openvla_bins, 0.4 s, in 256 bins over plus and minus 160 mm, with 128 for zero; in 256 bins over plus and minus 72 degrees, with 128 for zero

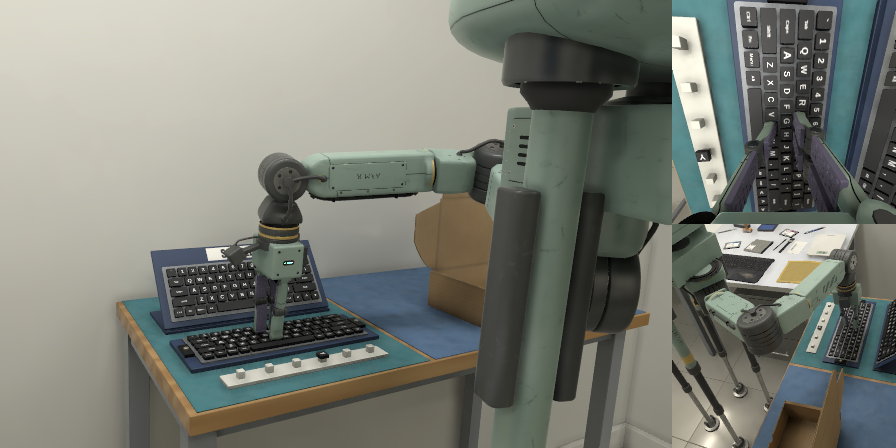R -105 165 926, -9 97 24, -51 -26 82, 24. Camera 352, 5 -98 -17

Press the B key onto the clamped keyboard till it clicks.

131 116 124 128 128 128 51
